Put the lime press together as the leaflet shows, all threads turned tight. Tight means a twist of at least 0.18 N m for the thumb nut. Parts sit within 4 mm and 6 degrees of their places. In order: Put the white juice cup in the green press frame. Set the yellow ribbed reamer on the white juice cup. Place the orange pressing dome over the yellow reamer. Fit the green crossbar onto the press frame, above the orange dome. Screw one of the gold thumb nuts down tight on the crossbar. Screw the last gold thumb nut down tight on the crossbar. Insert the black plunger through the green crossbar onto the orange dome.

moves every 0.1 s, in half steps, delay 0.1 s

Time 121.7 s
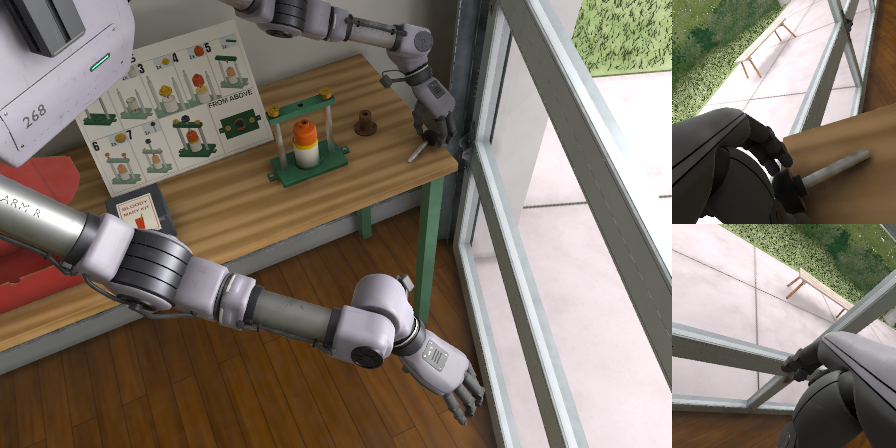C550 R529725350500600500589500455096t515488623i526605624m505606625r484606622l460602603e429650359 L543734511496600496427500568040t515480624i523425625m505425625r489460566l473462559e466643506

Lt500497500i500502500m500501500
Lt501490498i500504499m500503499r500500497l500500498
Lt502481495i500507498m500505497
Li499509498m500508497r500500497l500500497
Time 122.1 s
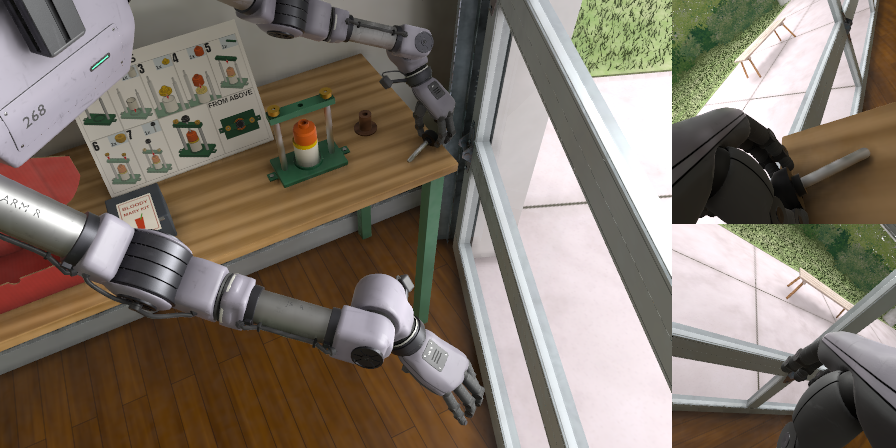C550 R529725350500600500589500455096t515488623i526605624m505606625r484606622l460602603e429650359 L543734511496600496427500568037t515479625i523427626m505427625r489460565l473462558e466643506

Lt501480495i499512497m500511497r500500497
Li499513497r500500497l500500498
L501498502502498499500t501487497i499510498m500508498l500500498
L501488502505494496500m500507498r500500497l500500498
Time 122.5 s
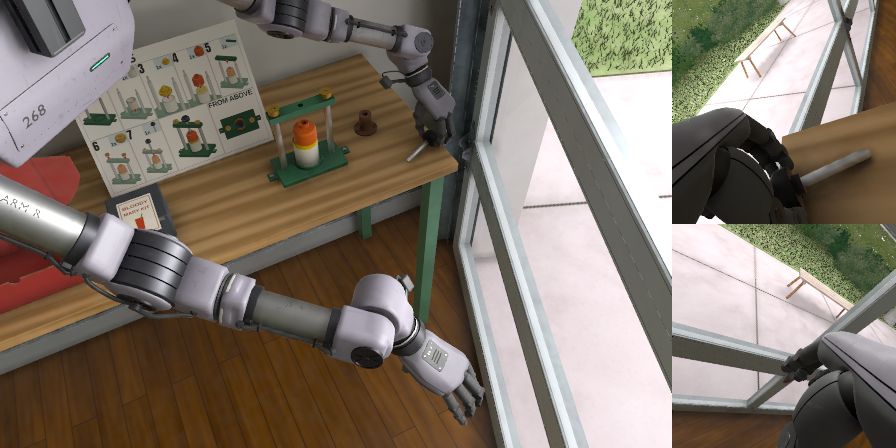C550 R529725350500600500589500455096t515488623i526605624m505606625r484606622l460602603e429650359 L544734511497600497427500568035t515478624i523427625m505428625r489460561l473462555e465643507

L498476501510488492500i499509498l500500498
L496472500516482487500r500499497l500499498
L496472495519478483500t502485497l500499498
L494468492520478481500t502482496i499509498m500508498r500499498l500499498
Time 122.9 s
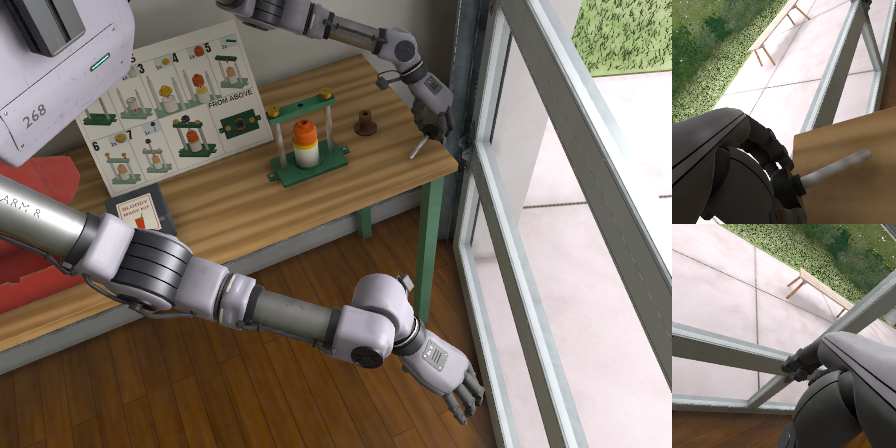C550 R529725350500600500589500455096t515488623i526605624m505606625r484606622l460602603e429650359 L543728512505600508419499558036t515478624i523428625m505428625r488459557l473461553e451643517

L494460492522478480500t503480495i499510498m500509497r500499499
L492452490523480482500i499511498r500499499l500499499
L490444491525482483500r500499499
L482434493528482484500t502480495l500499499
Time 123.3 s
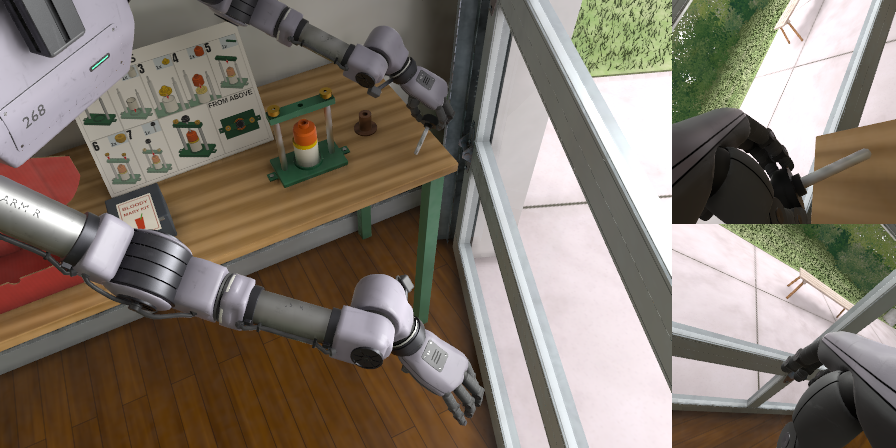C550 R529725350500600500589500455096t515488623i526605624m505606625r484606622l460602603e429650359 L542718510516595527411502546035t515478624i523427625m505428625r488458556l472460551e439642522

L472426490528482484500
L459420489529482486500
L447418488531482487500
L437420485532482489500
